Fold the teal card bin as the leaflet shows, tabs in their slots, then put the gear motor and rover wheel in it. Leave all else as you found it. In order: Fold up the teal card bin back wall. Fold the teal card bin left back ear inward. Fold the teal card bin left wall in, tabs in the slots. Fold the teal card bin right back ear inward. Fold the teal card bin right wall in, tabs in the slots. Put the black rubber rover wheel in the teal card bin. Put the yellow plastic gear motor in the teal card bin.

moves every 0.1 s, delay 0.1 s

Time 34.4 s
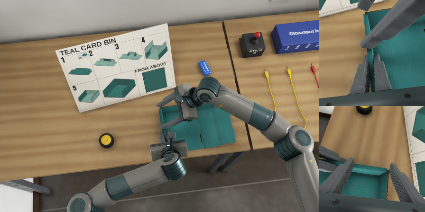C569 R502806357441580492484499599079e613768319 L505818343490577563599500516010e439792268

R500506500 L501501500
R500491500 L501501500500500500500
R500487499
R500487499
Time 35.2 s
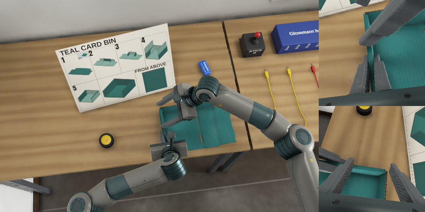C569 R502803357443582494484496599080e613765319 L505818343490577563599500516010e439792268

R536490505500501500460 L501495499
R547490507500504501460 L502475496e497476508
R546493506499507501460 L504455493500501501500e493458512
R541497505499509501500 L506450492500505501500e491455510
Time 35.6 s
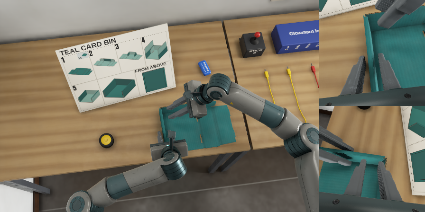C569 R514801359442581496488496599000e625765320 L506811342490577563599500515029e438785270

R539498505498510501500 L508462493499511500500e493470503
R538499505498510502500 L511480496498517500500e490486495
R538499506499511502500 L514492499498521500500
R538499506499511502500 L515498500498523500500
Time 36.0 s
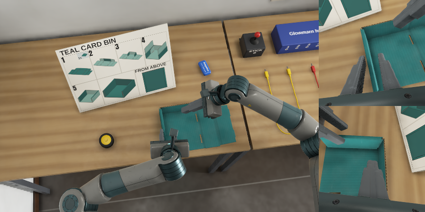C569 R526800361441581501499498600000e636767320 L508802340498578563600501502029e436778270

R538499506499511501500 L516500500498524500500e490505489
R538499507499510502500 L516500500498525500500e492507490
R536500509499510502500 L516501500498525500500
R533501513499510502500 L515503499498525500500
